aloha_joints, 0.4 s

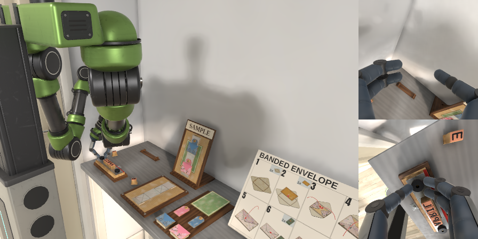R joints -57 41 50 39 -94 87, 358 333 54, 1 0 -100, 88 -47 1, 19, tips 0 -18 145, 12 18 146, -12 17 147. L joints 30 6 140 60 -83 103, 548 323 363, 83 5 -56, 33 -86 40, 51, tips 0 34 131, 12 -33 133, -12 -33 133. Torso joints 628. Base. Camera -320 -789 727, 70 62 -36, 66 -75 0
[0.522, 0.099, 2.451, 1.053, -1.444, 1.795, 0.40, 0.000, 0.034, 0.131, 0.012, -0.033, 0.133, -0.012, -0.033, 0.133, -0.996, 0.720, 0.873, 0.687, -1.640, 1.513, 0.15, 0.000, -0.018, 0.145, 0.012, 0.018, 0.146, -0.012, 0.017, 0.147, 0.628, 0.000, 0.000, 0.000]

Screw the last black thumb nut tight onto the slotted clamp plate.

[0.521, 0.099, 2.453, 1.052, -1.444, 1.795, 0.40, 0.000, 0.034, 0.131, 0.012, -0.033, 0.133, -0.012, -0.033, 0.133, -1.002, 0.813, 0.700, 0.654, -1.754, 1.249, 0.09, 0.000, -0.019, 0.145, 0.012, 0.010, 0.146, -0.012, 0.009, 0.147, 0.628, 0.000, 0.000, 0.000]
